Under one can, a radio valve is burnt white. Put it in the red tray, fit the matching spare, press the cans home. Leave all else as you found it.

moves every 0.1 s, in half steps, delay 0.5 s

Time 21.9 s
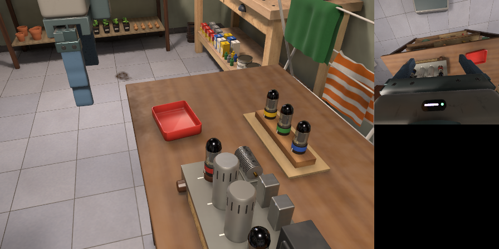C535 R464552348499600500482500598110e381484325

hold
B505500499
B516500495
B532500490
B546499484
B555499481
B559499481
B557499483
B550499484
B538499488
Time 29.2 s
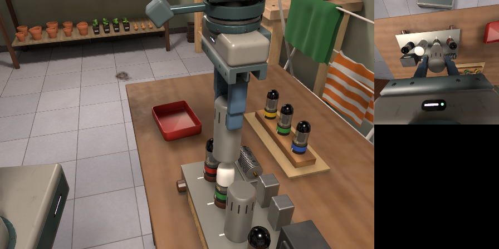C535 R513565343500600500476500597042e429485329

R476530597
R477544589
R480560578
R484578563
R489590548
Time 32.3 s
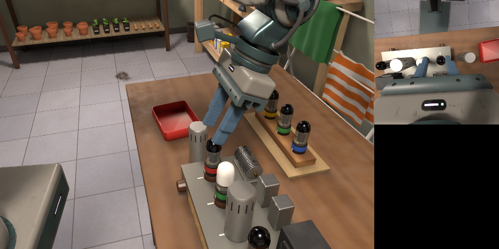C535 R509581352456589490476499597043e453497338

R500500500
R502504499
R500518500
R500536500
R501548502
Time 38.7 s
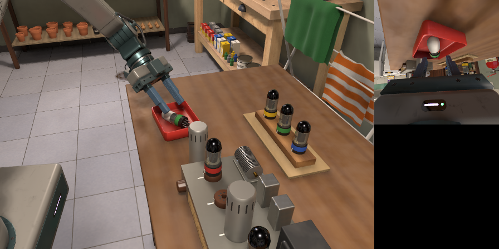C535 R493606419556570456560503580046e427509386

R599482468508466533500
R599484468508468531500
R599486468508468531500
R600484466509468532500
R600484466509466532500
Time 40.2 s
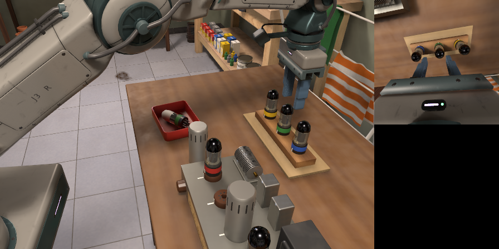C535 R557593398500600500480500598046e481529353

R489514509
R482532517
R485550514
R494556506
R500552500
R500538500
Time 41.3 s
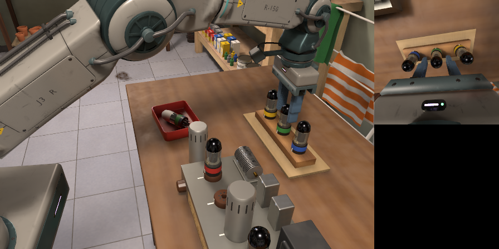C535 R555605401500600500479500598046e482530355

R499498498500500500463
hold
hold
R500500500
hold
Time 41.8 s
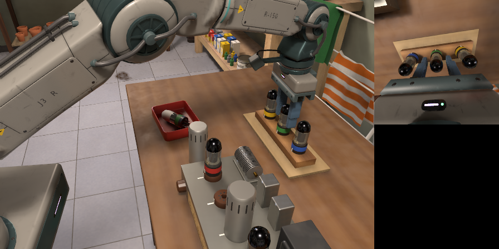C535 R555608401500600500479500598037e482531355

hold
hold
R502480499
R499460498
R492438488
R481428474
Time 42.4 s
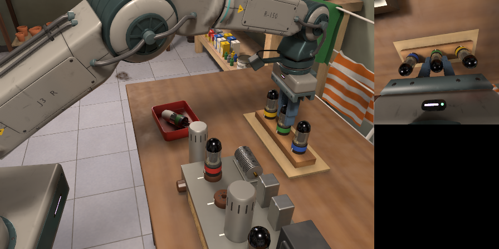C535 R555607401500600500479500598028e482531354

R465428451
R451438432e453416440
R440454420
R437468412
R433480410
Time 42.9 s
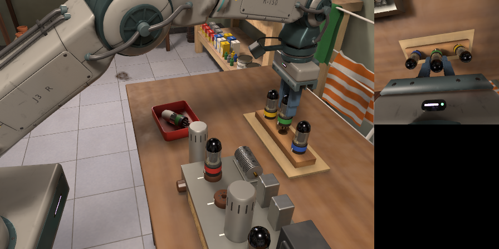C535 R554599400500600500479500598028e480528354

R434486407
R434488407
R435490409
R435494409498502501500
R435500409
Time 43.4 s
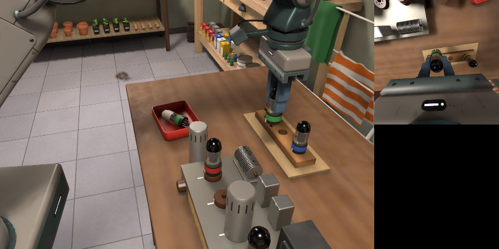C535 R540586381501600500480500598028e467508340

R437512412
R444524419
R465536447
R485540477
R497528495
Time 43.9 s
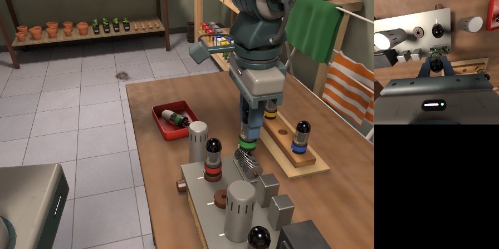C535 R521584355500600500481500598028e445491326

hold
hold
hold
R500500500
hold
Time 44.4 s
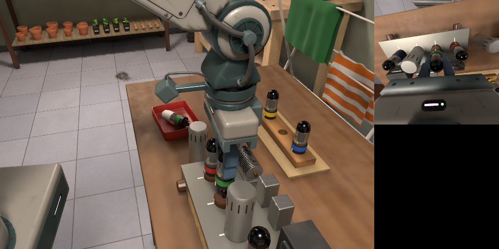C535 R513591343500600500481500598028e439489323

R500506500
R503514501
R503522501
R503524501
R500518500
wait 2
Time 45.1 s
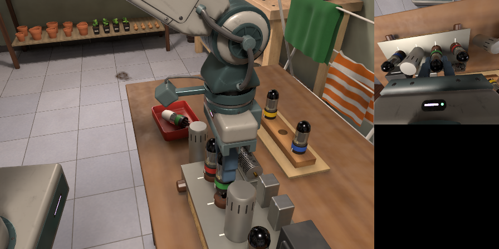C535 R513592343500600500481500598028e440489323

R500500500
hold
R500506500
R500516500
R500524500
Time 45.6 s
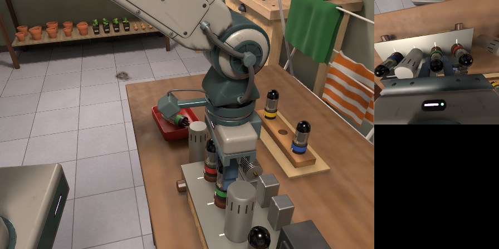C535 R513597343500600500481500598028e442490323

R500528500
R501532502
hold
hold
R500524500
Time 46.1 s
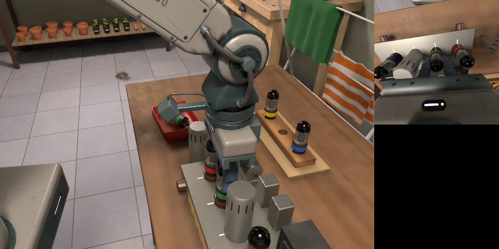C535 R513598343500600500481500598028e443490323

R501514502
R501504502
R500498500
R500496500
hold
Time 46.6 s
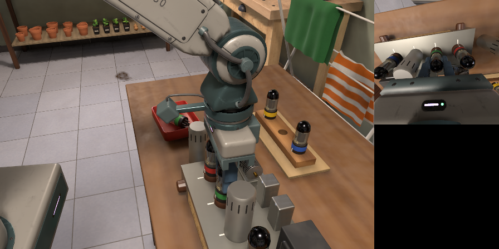C535 R513598343501600500481500598028e444490323

hold
R500500500500500500500
hold
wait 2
R500500500500500500512
hold
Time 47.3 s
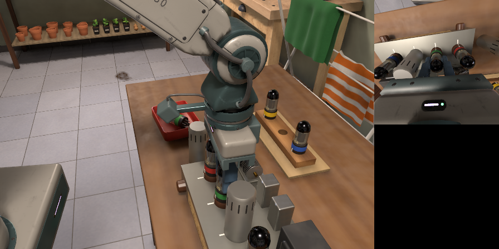C535 R513598343500600500481500598028e443490323

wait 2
R500488500
R500460500
R497432507
R493420522500498500500
R486430545500498500520
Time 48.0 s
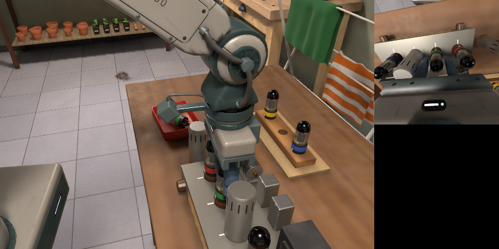C535 R513598343500600500481500598040e443490323

R480460575501496502500
R475490600
R473510611498496501500
R472522610500496500500
R471532605
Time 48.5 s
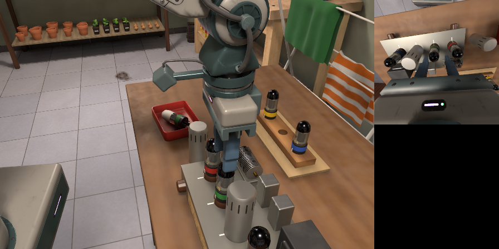C535 R513585346501600500480500598040e437488324

R476540590500498500500
R482548564500498500500
R491542534
R498524511
hold
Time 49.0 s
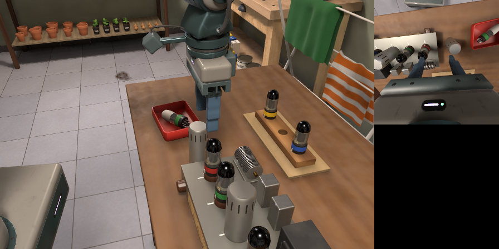C535 R506584371500600500477500597060e437488330

R500500500
hold
hold
hold
hold
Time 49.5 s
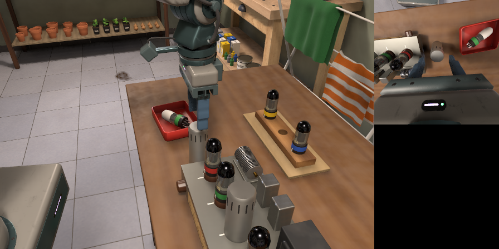C535 R503593383500600499476501597060e443491336

R502498499
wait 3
R498528501
R498552501
R498560501
R500548500
R500526500
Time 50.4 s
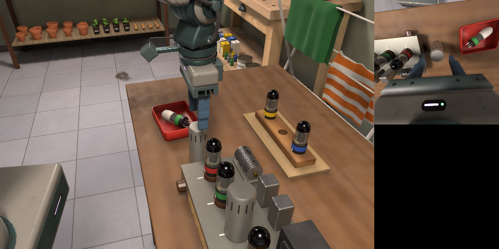C535 R503593383500600500476500597060e443491336

R500510500
hold
R500500500500498500460
R500500500500498500460
R500500500500500500460
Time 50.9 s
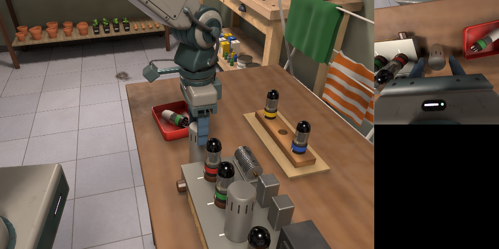C535 R503604383500600500476500597060e448494337

R499498498500500500490
R500498500500500500490
R500500500500500500490
hold
hold
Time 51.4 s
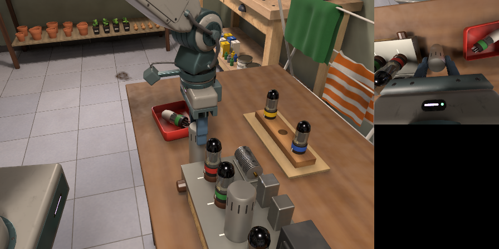C535 R503605383500600500476500597042e448494338

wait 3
R500472500
R501442497
R500412493
R503400486
R505396475
R508400461
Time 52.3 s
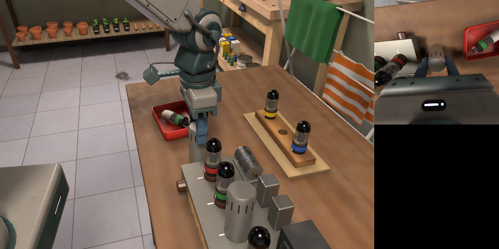C535 R503603383500600500476500597042e448493337

R514410441
R520424425
R523446411
R524462403
R526476397
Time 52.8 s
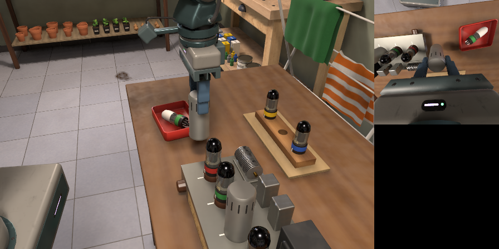C535 R504581379500600500476500597042e438489334

R525484400
R523498418
R516508441
R509510470
hold
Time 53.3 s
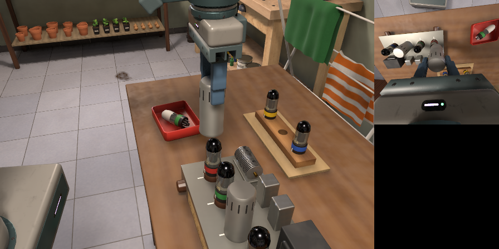C535 R510565356500600501476499597042e429485327

hold
hold
hold
R500526500
R503552501
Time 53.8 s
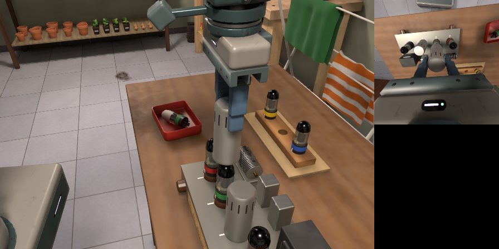C535 R513566343500600500476499597042e430486324

R504574502
R504576502
R500570500
R500558500
R500548500
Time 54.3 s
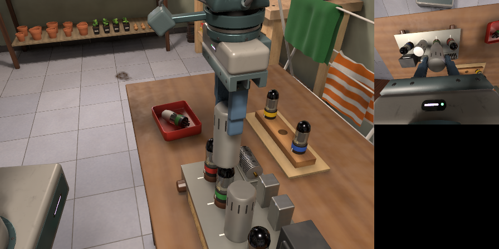C535 R513569343500600500476500597042e430486324

R500540500
R500524500
hold
R500500500
hold
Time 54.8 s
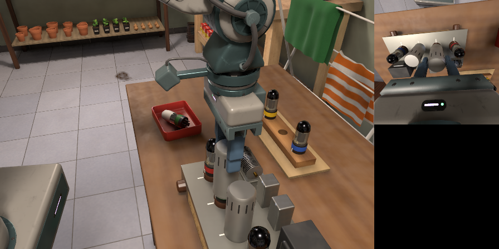C535 R514587343500600500476500597042e438488324

R500502500
R500510500
R500520500
R500526500e514506493
R500532500
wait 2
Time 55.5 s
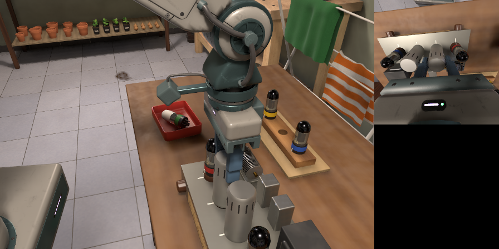C535 R514591343500600500476500597042e439489324

R502512499
R502500499
R500496500
hold
hold
